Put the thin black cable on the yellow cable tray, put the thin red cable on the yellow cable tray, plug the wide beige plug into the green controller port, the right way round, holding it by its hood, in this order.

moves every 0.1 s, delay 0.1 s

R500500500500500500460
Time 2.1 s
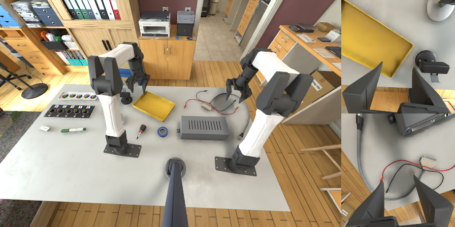C555 R596626360500600499401500516074 L451630382502600500401502514075

R500501502501488500460 L491492493504501501500
R500503505503468499460 L476479483511502504500
R499506507504450498479 L465467468516504505500
R496509508505437498500 L458454458521504505500
R493509509505431498500 L457448453522504505500
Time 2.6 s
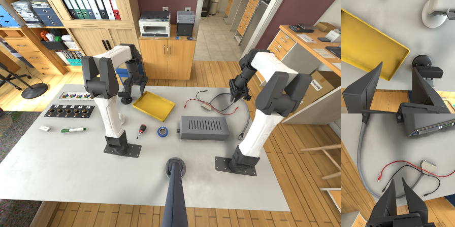C555 R595629360500600498401500487020 L445625373500600506401500515075

R493505511506431499500 L461454447517504505500
R494502513507433500500 L463463445513503506500
R494503512507434500500 L463467445512501506500
R493505511507435501500 L468473453510500506500
R491506511506435501500 L477481466
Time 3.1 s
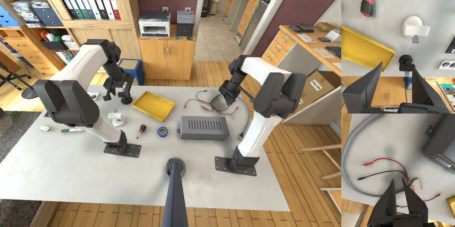C555 R593633361500600499435500424020 L432608356497595530401493513075

R490505513507436501500
R488505514508437501500
R486509513508441501500
R483514512507448501500
R483517511506458501500
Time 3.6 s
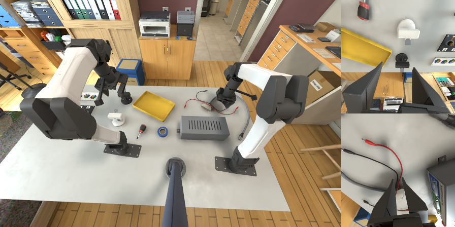C555 R590639361500600500499500400020 L430604353495594534401490513075

R484516508504469502500
R488510506504479502500
R491503505504487502500
R493499504
hold
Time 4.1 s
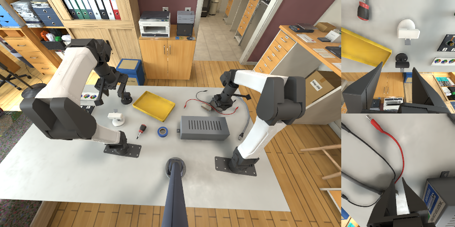C555 R588644361499600499518500402020 L430604353495594534401490513075

hold
hold
R501509508502494499500
R507522513501492498500
R509531514500491497500
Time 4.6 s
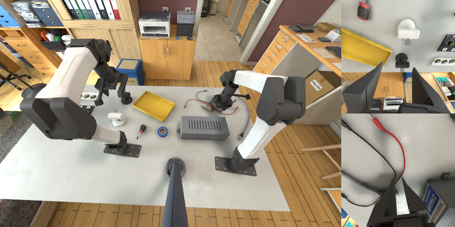C555 R588644362499600501521501402020 L430604353495594534401490513075

R510536512
R508537505497495497500
R508531499
R507522499499498498500
R507518499
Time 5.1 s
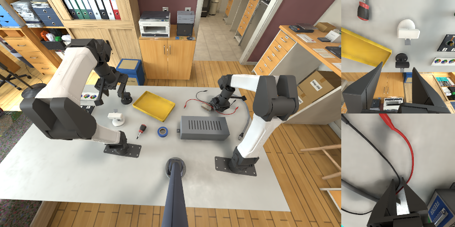C555 R589652364501600499526499403020 L430605353495594534401490513075

hold
hold
R507518499499499498480
hold
hold
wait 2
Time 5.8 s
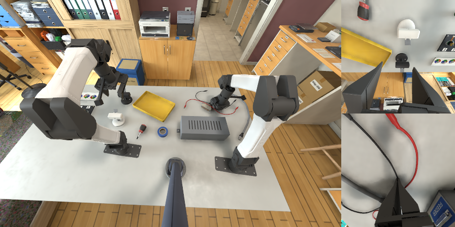C555 R588652366500600502527502404002 L430605353495594534401490513075

hold
R505487492498501497500
R502459493501503497500
R497443496500507497500
R492431504501511497500
R484424520507513498500
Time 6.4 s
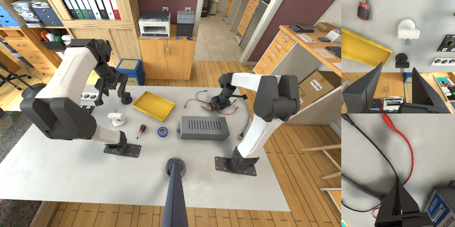C555 R588644366501600502523501403002 L430605353495594534401490513075

R477428526509513499500
R473433529512513500500
R471438532513514502500
R471444534515514503500
R472448537518514505500
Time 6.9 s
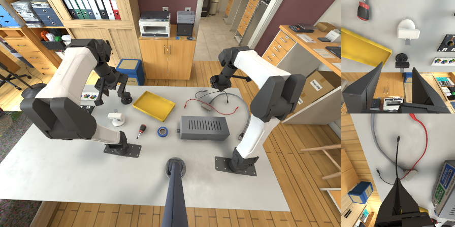C555 R577613384499596527510527404002 L430605353495594534401490513075

R471446544523514508500
R470441551528514511500
R469437557532514514500
R468432559535513517500
R470421551538513519500
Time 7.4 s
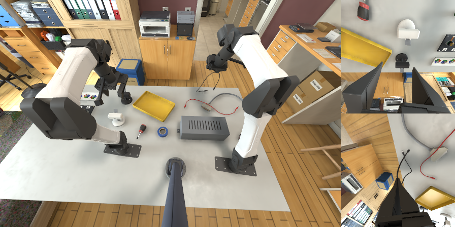C555 R568592398493583555495555417002 L430605353495594534401490513075

R473411541539512522500
R478416528536512523500
R482424516532511524500
R485423502529510524500
R486416490527509525500
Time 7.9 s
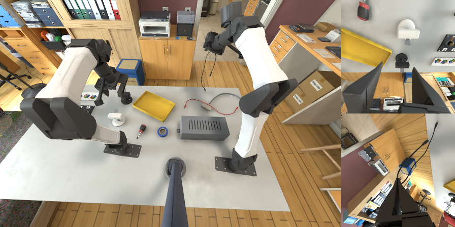C555 R560571409485556581472576442002 L430605353495594534401490513075

R481424482523507525500
R473440477517504525500
R464459472511501524500
R456480467504497523500
R450497461496495521500
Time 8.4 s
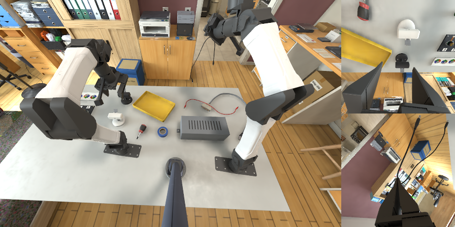C555 R551554402476538589452576455001 L430605353495594534401490513075

R445505456491493519500
R439498450491490519500
R434489444492488520500
R431486439492487520500
R429487440491486520500
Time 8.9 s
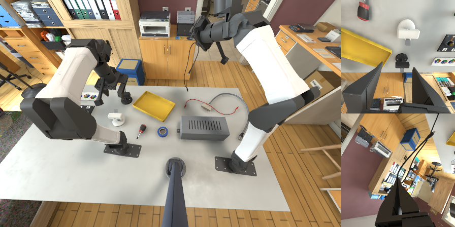C555 R528555388458539582445562443001 L430605353495594534401490513075

R426495448490487519500
R426503456489488518500
R435510459486491515500
R443515460483492513500
R450514465482495512500
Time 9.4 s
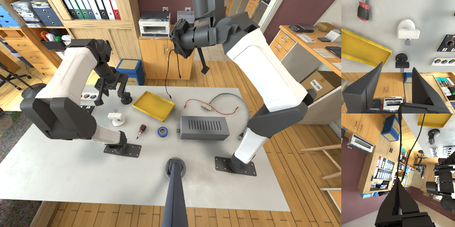C555 R503555371440538570446545429001 L430605353495594534401490513075

R457512469482496512500
R466511473483498513500
R474515477484500513500
R476540488481503508500
R474567499478504502500
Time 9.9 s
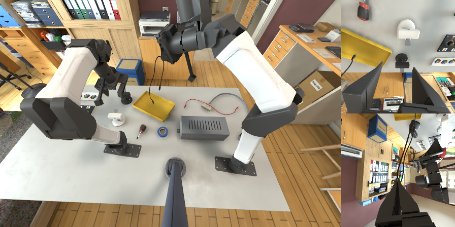C555 R491563363434543561442523422001 L430605353495594534401490513075

R467576508480503499500
R458575516485501497500
R450579521488499496500
R450584520489498493500
R454586515488497491500
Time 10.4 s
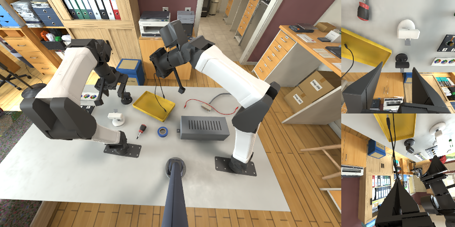C555 R481588369439558555442514420001 L430605353495594534401490513075

R462582511487498490500
R476580506486499488500
R494583498484500485500
R512585490482501482500
R524585485481502481500
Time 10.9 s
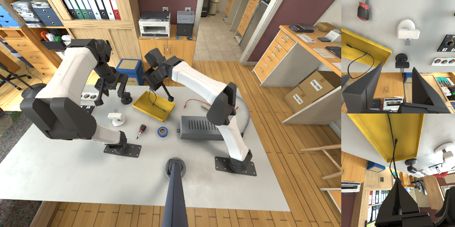C555 R472616373448572545445511417001 L430605353495594534401490513075

R526582484482502482500
R525583483483502483500
R530583481482503482500
R535579479481503480500
R532562482482503482500
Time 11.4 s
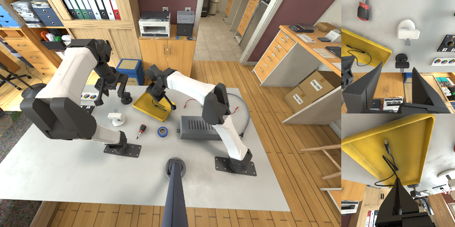C555 R479639368462587533446508416001 L430605353495594534401490513075

R526543488485503485500
R517527495
R507512501
R502505503
hold
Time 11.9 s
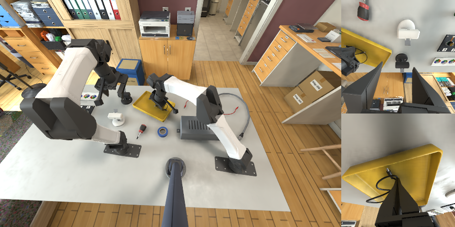C555 R483648366473593524446506416001 L430605353495594534401490513075

hold
hold
hold
hold
hold
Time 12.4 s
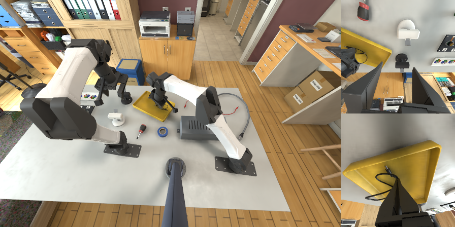C555 R483647366473593524446506416001 L430605353495594534401490513075

hold
hold
hold
hold
hold
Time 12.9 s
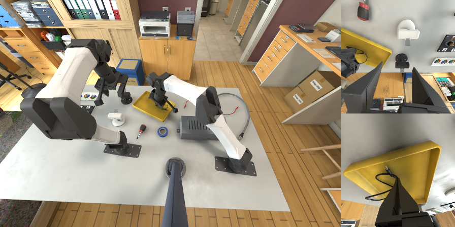C555 R483647366473593524446506416001 L430605353495594534401490513075

R491499490500488502500
R480491480503476505500
R475490472504469505500
R474487469504469505500
R473484471503474505500
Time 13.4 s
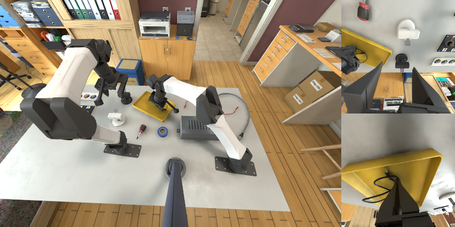C555 R481648362469593519461506408001 L430605353495594534401490513075

R478487478502481505500
R485487488
hold
hold
hold
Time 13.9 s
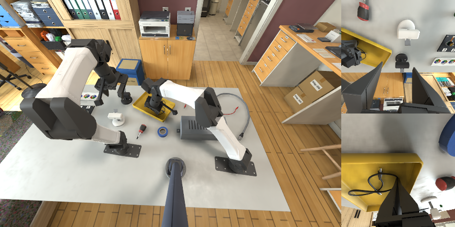C555 R477649356466593514474506403001 L430605353495594534401490513075

R494485500502497504500
R494485500502497504520
hold
hold
hold
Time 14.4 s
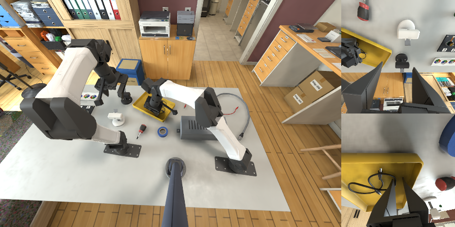C555 R477649356466593514475506403021 L430605353495594534401490513075

R497482500
R511468500504498499500
R528451501505498494500
R548436503507496489503
R564430508508495485500
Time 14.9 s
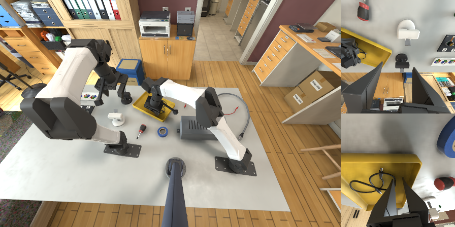C555 R481645356470594515476507403023 L430605353495594534401490513075

R574445518504494483500
R582469529499495481500
R587493533494496480500
R590506532492496480500
R585501532494495485500
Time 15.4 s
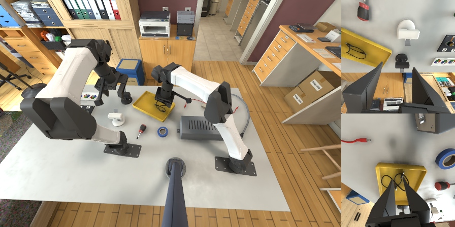C555 R505634364486598514480511403024 L429605353495594533401490513075

R579494533498495489500
R579495530497494491500
R580498525495495491500
R578507521492496491500
R575519517490497491500
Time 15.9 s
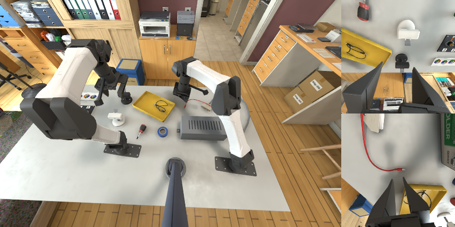C555 R533637376496600508481507402024 L429605353495594533401490513075

R568526512489499492500
R561532508489500492500
R548532503489500493500
R535529500490500494500
R522523497
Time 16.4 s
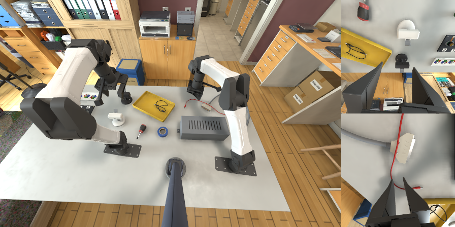C555 R553643382501600501478501403024 L429605353495594533401490513075

R514516495
hold
hold
R507514496496518499500
R507517499497535501500
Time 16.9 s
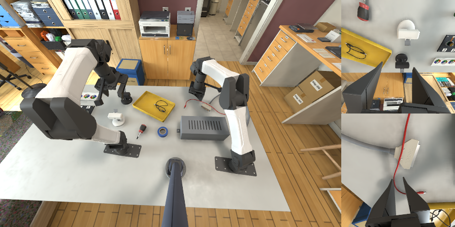C555 R554644382501600500477500403024 L429605353495594533401490513075

R507522507499543502500
R506525515501542503500
R506528511
R503531504498518502500
R500527500
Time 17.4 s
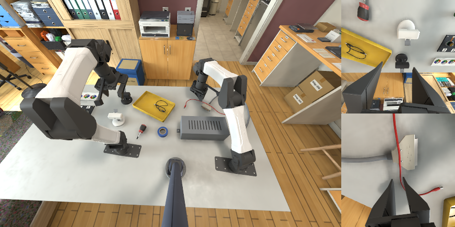C555 R558650385500600501443501418024 L429605353495594533401490513075

R499524498497505501500 L496504493
hold
R500519498
hold
R500516497497502501476
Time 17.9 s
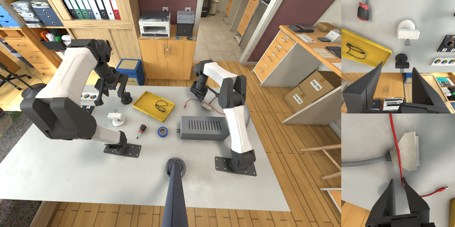C555 R557652385500600501441500419024 L429605353495594533401490513075

hold
hold
R500515498
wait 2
R499483503509501502500
R499452505520500504500
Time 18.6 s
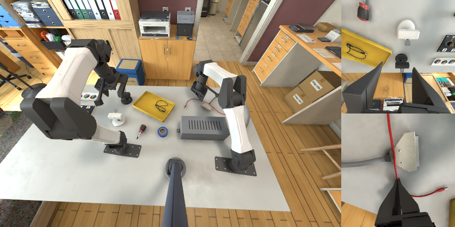C555 R557652385499600500441500419002 L429605353495594533401490513075

R501422500523498504500
R502398498523496504500
R501388505526495504500
R501396504525494504500
R502407500523494502500
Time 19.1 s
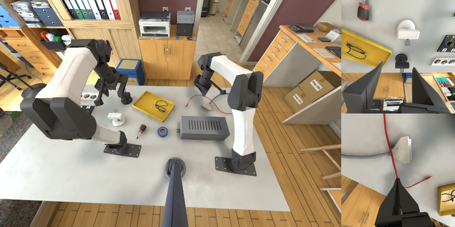C555 R558625385494597525442517420002 L429605353495594533401490513075

R501413498522495502500
R498411501525495503500
R496406504529495504500
R495401502532495505500
R493399500533495505500
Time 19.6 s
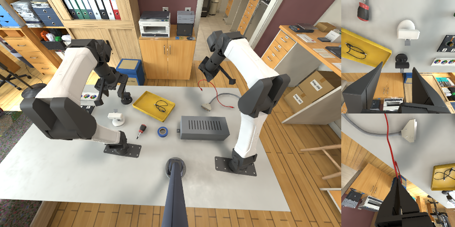C555 R558598386488587548444534425002 L429605353495594533401490513075

R485398499535493506500
R473399498536491506500
R458404496535487507500
R444412496533484508500
R429431501528482507500
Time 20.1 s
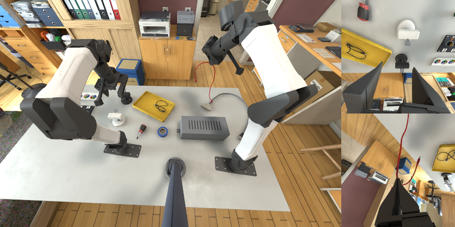C555 R550572384478567571448553433002 L429605353495594533401490513075

R420450504524481506500
R420459499522480506500
R421470496520481506500
R419489499517482505500
R413508501513482503500
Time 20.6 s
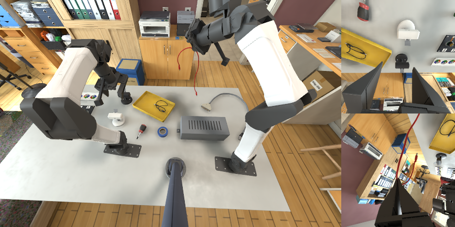C555 R522556381455546576459565436002 L429605353495594533401490513075

R412510498513483504500
R412503496515483506500
R411502495516483508500
R411503494515484508500
R411501492514484508500
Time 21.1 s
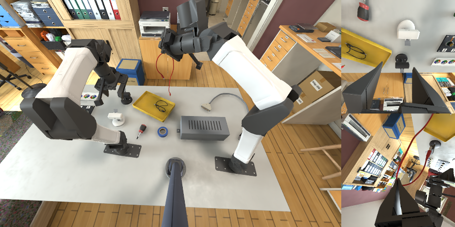C555 R493559377437535569469571436002 L429605353495594533401490513075

R412499491513484508500
R418503491511486506500
R426507491509487505500
R441526491504490500500
R458551493498492493500
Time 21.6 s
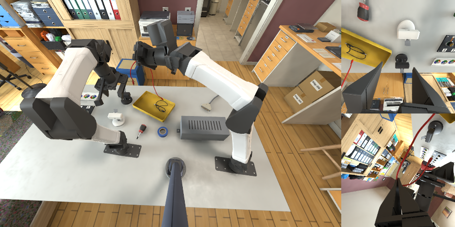C555 R465565373425526561476575438002 L429605353495594533401490513075

R484574499490497485500
R509590507484501480500
R526599511480504476500
R535604512478505474500
R540605516478507474500
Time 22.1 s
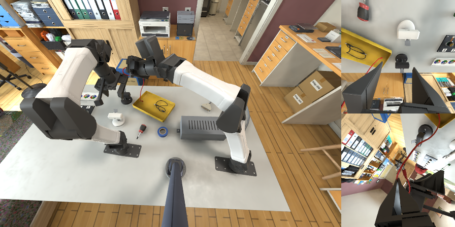C555 R461582373427540556486572432002 L429605353495594533401490513075

R539604515478507476500
R531599511479506478500
R521592508481504481500
R511589506483503484500
R503586506485502487500
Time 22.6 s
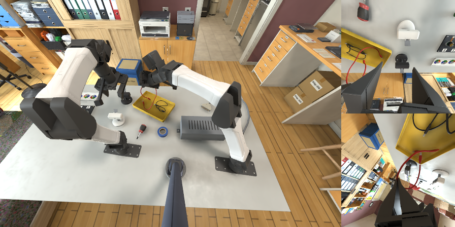C555 R472611379444565551496560420002 L429605353495594533401490513075

R496579509
R491572513492501495500
R492565513494501497500
R493559514495501498500
R498549509494502497500
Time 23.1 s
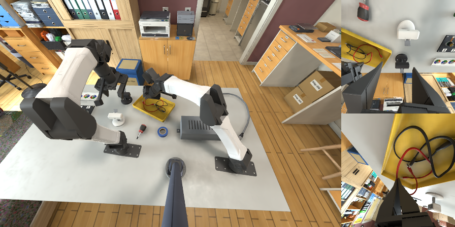C555 R471638381454578542503549413002 L429605353495594533401490513075

R501539505493502496500
R501525504494501497500
R501515502
hold
R505515499
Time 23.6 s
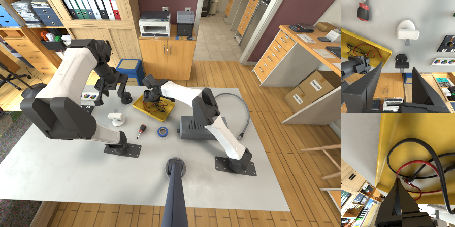C555 R470647383456580540504547412002 L429605353495594533401490513075

R506516499
hold
hold
hold
hold
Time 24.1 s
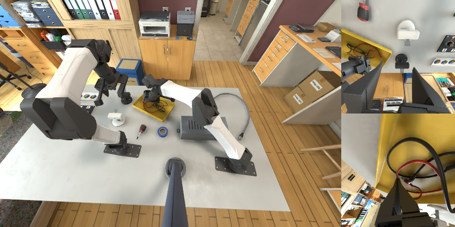C555 R470647383457581539505546411002 L429605353495594533401490513075

hold
hold
hold
R503513500497501499519
hold
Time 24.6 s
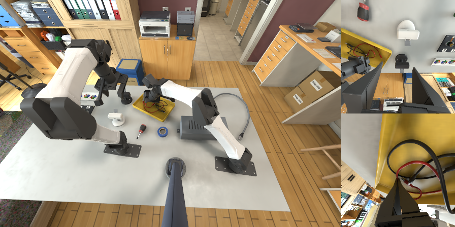C555 R471647383457582539505545411002 L429605353495594533401490513075

hold
hold
R510507493495503498500
R524482483492508498500
R539458475487516499540
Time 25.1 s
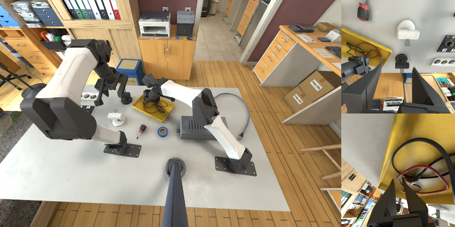C555 R470646383457581540503546411021 L429605353495594533401490513075

R554439469482525501540
R562433473479534503540
R565452483478542501529
R566473490477546499500
R566481491476547499500
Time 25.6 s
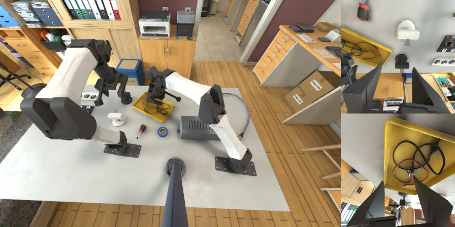C555 R485632377466587535478529407074 L429605353495594533401490513075

R568490486474547499500
R571505483472546497500
R573518482470547495500
R571521484471548496500
R568520489475551498500
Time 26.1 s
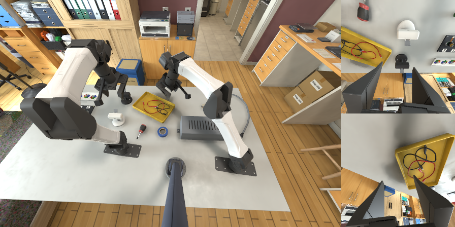C555 R510627377482595527430506429074 L429605353495594533401490513075

R566519495481553500500
R566516497485556501500
R565504497489557502500
R562491499494557503500
R558486499495557503500
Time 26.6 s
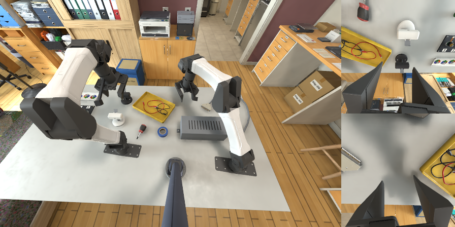C555 R534638374497600508403500476074 L429605353495594533401490513075

R556489501496555503500
R555498509502552502500
R554506513507548501500
R552510512511543499500
R545508510513536498500
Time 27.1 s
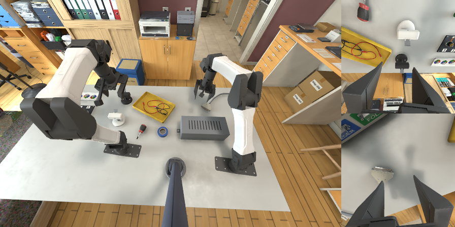C555 R557640374502600502406501535074 L429605353495594533401490513075

R534504508512527498500
R523499507510518498500
R513496507
R507494507
R505493505
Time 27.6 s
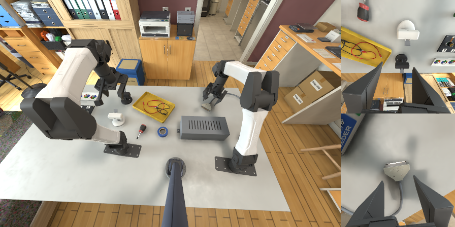C555 R567644373505600506419501558074 L429605353495594533401490513075

hold
hold
R500496509510505496500
R497502512514506494500
R494508507514505494500
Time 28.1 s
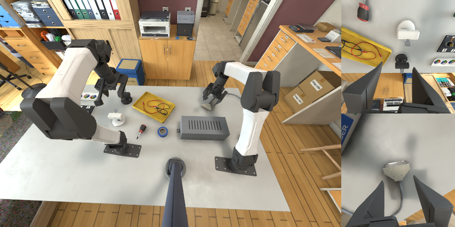C555 R567645373506600508419500559074 L429605353495594533401490513075

R492511502511503496500
R488508499
R489503497507501499500
R491499497
R493496499
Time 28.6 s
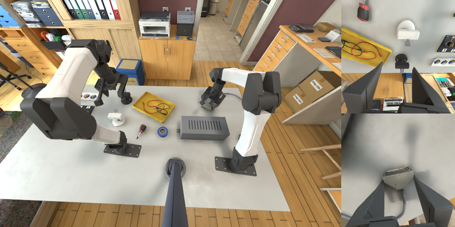C555 R565651370510599512420501561074 L429605353495594533401490513075

R495495502505501500500
hold
hold
R498493504
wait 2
R498493504505501499460
R498493504505501499460
